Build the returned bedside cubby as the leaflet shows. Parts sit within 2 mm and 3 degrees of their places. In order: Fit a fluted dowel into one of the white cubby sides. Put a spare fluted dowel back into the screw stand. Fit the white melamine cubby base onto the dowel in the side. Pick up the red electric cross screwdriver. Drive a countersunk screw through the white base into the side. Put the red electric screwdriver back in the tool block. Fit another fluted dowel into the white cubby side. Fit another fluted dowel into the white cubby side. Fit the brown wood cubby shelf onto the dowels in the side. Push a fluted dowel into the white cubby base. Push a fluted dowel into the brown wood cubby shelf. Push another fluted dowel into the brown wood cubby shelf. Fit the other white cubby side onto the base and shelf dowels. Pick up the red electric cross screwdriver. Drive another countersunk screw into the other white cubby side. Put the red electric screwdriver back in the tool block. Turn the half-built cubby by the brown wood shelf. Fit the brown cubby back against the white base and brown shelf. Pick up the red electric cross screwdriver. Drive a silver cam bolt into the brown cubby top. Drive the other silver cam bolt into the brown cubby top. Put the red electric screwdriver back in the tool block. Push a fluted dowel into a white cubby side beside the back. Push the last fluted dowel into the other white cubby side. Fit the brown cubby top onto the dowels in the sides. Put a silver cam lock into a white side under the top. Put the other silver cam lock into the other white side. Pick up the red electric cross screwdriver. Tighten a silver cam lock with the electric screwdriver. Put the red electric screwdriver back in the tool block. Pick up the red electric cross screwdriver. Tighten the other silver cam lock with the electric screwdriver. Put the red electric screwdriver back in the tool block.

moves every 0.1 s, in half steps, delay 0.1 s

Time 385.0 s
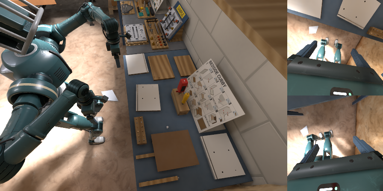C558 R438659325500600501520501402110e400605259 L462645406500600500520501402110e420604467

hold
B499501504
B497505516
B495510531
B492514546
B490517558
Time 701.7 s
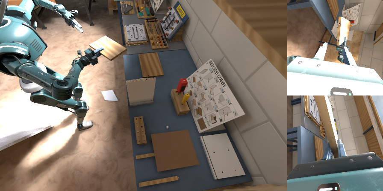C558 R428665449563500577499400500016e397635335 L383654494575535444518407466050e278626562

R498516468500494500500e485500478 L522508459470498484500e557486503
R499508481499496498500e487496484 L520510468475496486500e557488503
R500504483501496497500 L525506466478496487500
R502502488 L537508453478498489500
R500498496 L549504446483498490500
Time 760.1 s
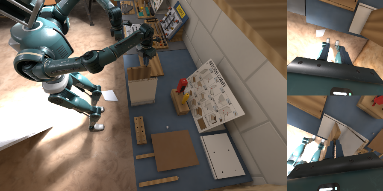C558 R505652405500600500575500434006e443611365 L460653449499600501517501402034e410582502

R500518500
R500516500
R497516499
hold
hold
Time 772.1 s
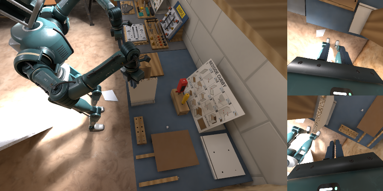C558 R488640360500600500575500434006e427609322 L460653449499600501517501402034e410582502

R490498610
R488498610e528488549
R488500610e528486555
R488500606e527490558
R491506596e524496555
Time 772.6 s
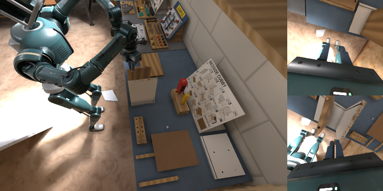C558 R484639392500600500575500434006e435606337 L460653449499600501517501402034e410582502

R491512581
R494524554
R497530531
R499528513
R500522504
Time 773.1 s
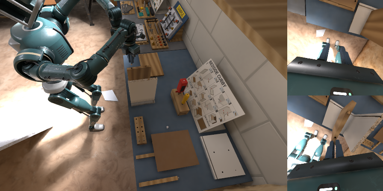C558 R483646403500600500575500434006e439608344 L460653449499600501517501402034e411581502

R500512500
hold
hold
R499500496
R500502494
R500508494
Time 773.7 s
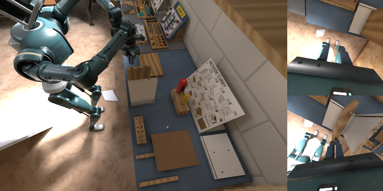C558 R482647402500600500575500434006e439609343 L460653449499600501517501402034e411581502

R498514494
R499516496
R499514498
R500508500
hold
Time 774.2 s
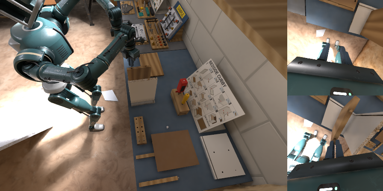C558 R482650401500600500575500434006e438611342 L460653449499600501517501402034e410581502

hold
hold
hold
hold
R501500502
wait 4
R497500499
hold
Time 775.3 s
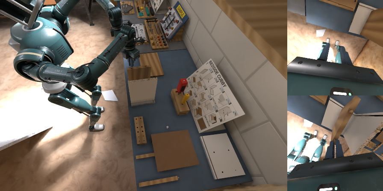C558 R482650401500600500575500434006e438611342 L460653449499600501517501402034e410581502

hold
hold
R500504500
R500510500
R500516500
R500520500
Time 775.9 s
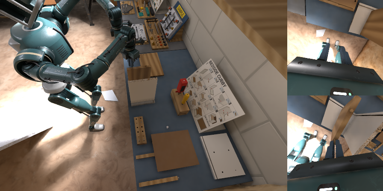C558 R482652401500600500575500434006e438611342 L460653449499600501517501402034e411581502

R498520501
R498520501
hold
hold
hold
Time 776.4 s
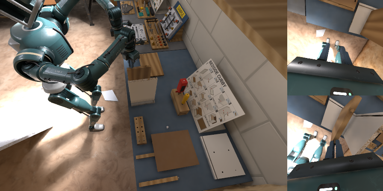C558 R482653401501600500575500434006e439612342 L460653449499600501517501402034e411581502

R497510499
R498504501498500501510
R498500501498500501508
R498494501
R500482500
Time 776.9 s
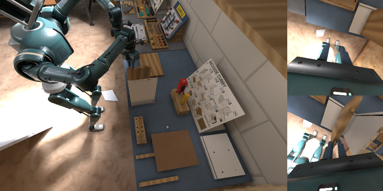C558 R482652401500600500575500434014e439612342 L460653449499600501517501402034e410582502

R501478497e496482500
R506484493
R510494492
R509506494
R505516496
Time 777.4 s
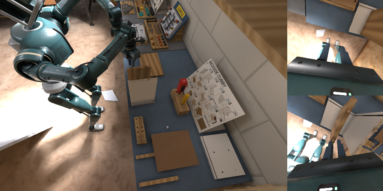C558 R483650400500600500575500434014e438610342 L460653449499600501517501402034e410582502

R501524497
R501532497
R501544497
R501550497
R501554497
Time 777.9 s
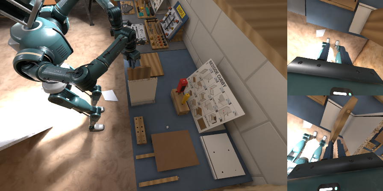C558 R484652400502600501575499434014e438611341 L460652449499600501517501402034e411581502

R501558497
R501556497
R500554496
hold
hold
R500542496
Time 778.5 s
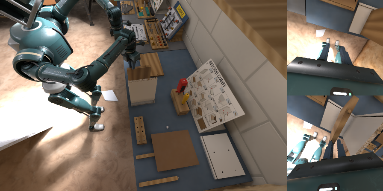C558 R484653400502600502575499434014e438612341 L460652449499600501517501402034e411582502

R500528496
R501500497
R501468497
R501434497
R498416501e495456515
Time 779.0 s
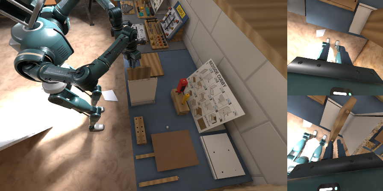C558 R484647400500600500575500434014e438609343 L461653449499600501517501402034e410582502

R498416501e491448516
R500424500e490446517
R502450499500500500500e492462512
R501476502e497482508
R500494500
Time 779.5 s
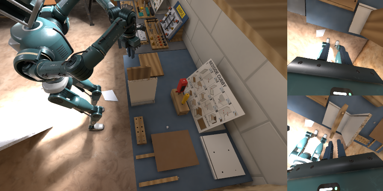C558 R484630400500600500575500434014e436599346 L460653449499600501517501402034e410581502

hold
hold
hold
B502498500
B508492500
B516485501
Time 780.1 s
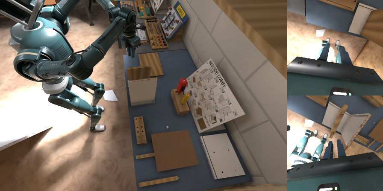C558 R485630399500600500575499434014e438599345 L461652448499600501517501402034e412581501

B523478501
B529472501
B531469501
B532468501
B531470501
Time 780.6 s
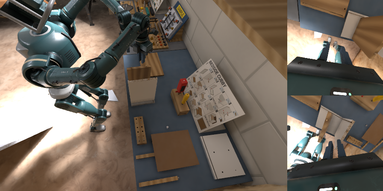C558 R502630387500600500575500434014e455599333 L479653436499600501518501402034e429581489

B527474501
B521480501
B513487501
hold
hold
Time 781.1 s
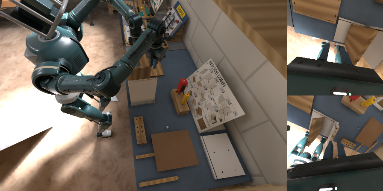C558 R514631379500600500576500435014e467599325 L490653429498600501518502402034e440582481

hold
hold
hold
R502504495500502500540
R502510488500502500540
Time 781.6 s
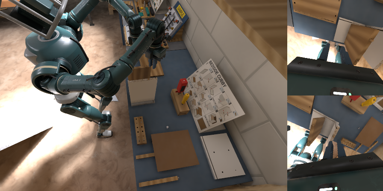C558 R513631379500600500575500434017e466599326 L490653429499600501518501402034e439581482

R506526472501506497540
R511540452502510495540
R517554435502514495540
R519564424502516495540
R519570419504518494537
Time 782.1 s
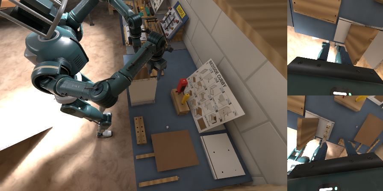C558 R517642366504600501568498427062e464606313 L490653429499600501518501402034e439581482

R521570416504518494500e471530438
R521568416502518495500e473526448
R519566419501518493500
R521570416501518493500
R521570416503518492500
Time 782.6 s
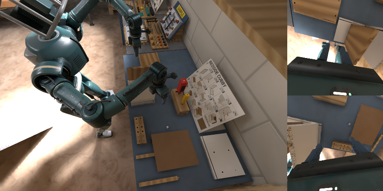C558 R524663341511599503553496415090e456615299 L490653429499600501518501402034e439581482

R521570416503518492500
R521570416501518493500
R521568416501520493500
R519568417503520492500
R520568415503518492500e482522481
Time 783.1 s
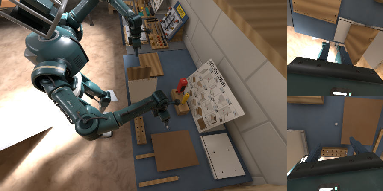C558 R529682318518598503536496407090e450624291 L490653429499600501518501402034e439581482

R520568415501518493500e489518489
R521568418501518493500
R521568418503518492500
R518562422503516492500
R518556431502516495500
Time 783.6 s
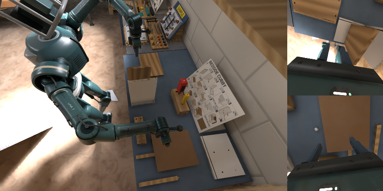C558 R535699298524597503522497402090e448630289 L490653429499600501518501402034e439581482

R514542449500512496500
R508528467500508496500
R504512483
R502504495
hold
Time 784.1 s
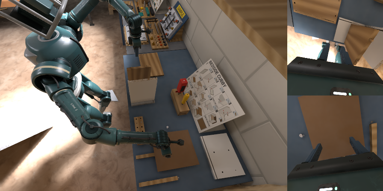C558 R537706290526596502515498401090e449634291 L490653429499600501518501402034e439581482

hold
hold
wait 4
R498504501
R499510503
R499524503
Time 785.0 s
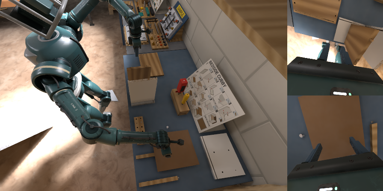C558 R537707290526596502515497401090e449634291 L490653429499600501518501402034e439581482

R501534504
R499540503
R499540503
R500532500
R501522497
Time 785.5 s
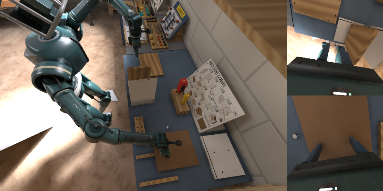C558 R537716291526596502515498401090e451639294 L490653429499600501518501402034e439581482

R498514490
R497508477
R495510459
R492510447
R485510441
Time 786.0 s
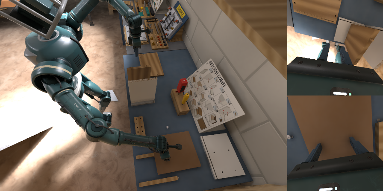C558 R536717284527596502515498401090e451640294 L489653429499600501518501402034e439581482

R480510439e500502496
R473512442499502503500
R462512448
R453512456499500503500
R445512464
